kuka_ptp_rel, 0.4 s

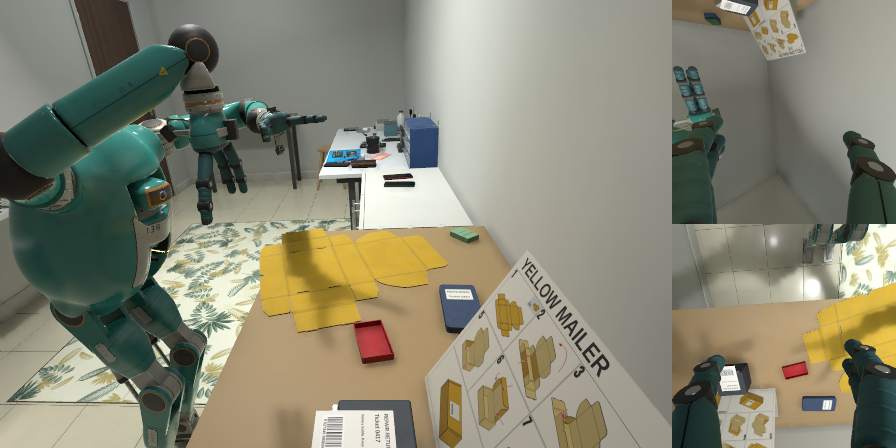R joints 106 78 -56 83 102 -115 -56, 498 -349 1146, 0 0 -100, 0 100 0, 126, tips 0 -75 146, 12 74 147, -12 74 147. L joints 101 63 -70 114 2 -20 0, 570 -44 1216, 59 -80 4, 80 60 10, 126, tips 0 75 145, 12 -74 147, -12 -74 147. Torso joints 448. Base. Camera 767 -960 1357, -11 91 -39, 99 9 -7

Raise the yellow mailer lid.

R: PTP_REL {A1 -0.08, A2 -0.01, A3 -0.03, A4 0.01, A5 0.00, A6 0.05, A7 -0.01}
L: PTP_REL {A1 -1.66, A2 -0.65, A3 -1.46, A4 5.73, A5 18.13, A6 -22.94, A7 7.10}
